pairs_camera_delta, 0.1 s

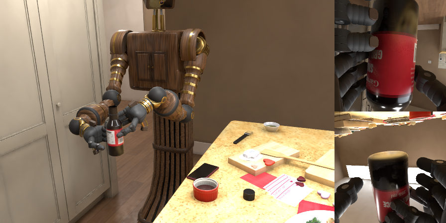R -216 123 1147, 74 25 -62, 67 -24 70, 72, tips 0 -47 145, 23 43 147, 0 43 147, -23 43 147. L -195 76 1113, -67 60 -44, 66 20 -72, 52, tips 0 36 145, 23 -33 146, 0 -34 147, -23 -31 146. Camera 597, -3 -96 -29

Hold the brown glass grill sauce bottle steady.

R: position x=+16 y=+5 z=-12 rotation rx=+0.1 ry=-0.1 rz=+0.5 grip=-5 thumb thumb_x=+0 thumb_y=+3 thumb_z=+0 index index_x=+0 index_y=-5 index_z=+0 middle middle_x=+0 middle_y=-5 middle_z=+0 ring ring_x=+0 ring_y=-5 ring_z=+0 | L: position x=+0 y=-1 z=+0 rotation rx=+0.0 ry=+0.1 rz=+0.0 grip=-15 thumb thumb_x=+0 thumb_y=-26 thumb_z=-7 index index_x=+0 index_y=+14 index_z=-3 middle middle_x=+0 middle_y=+15 middle_z=-3 ring ring_x=+0 ring_y=+11 ring_z=-2
